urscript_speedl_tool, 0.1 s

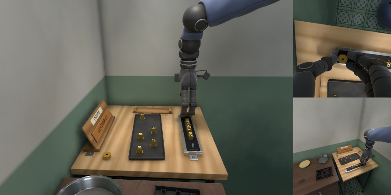R 154 355 767, 0 100 0, 1 0 -100, 23, tips 0 -23 177, 15 22 178, -15 22 178. Base. Camera 406, -1 36 93, 100 1 0

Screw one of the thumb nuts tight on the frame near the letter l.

speedl(in_tool([0.001, -0.002, -0.003, -0.02, 0.02, -1.91]), a=5)
rq_move(218)
set_thumb([0.000, 0.000, 0.000])
set_index([0.000, 0.000, 0.000])
set_middle([0.000, 0.000, 0.000])
set_base([0.000, 0.000, 0.00])
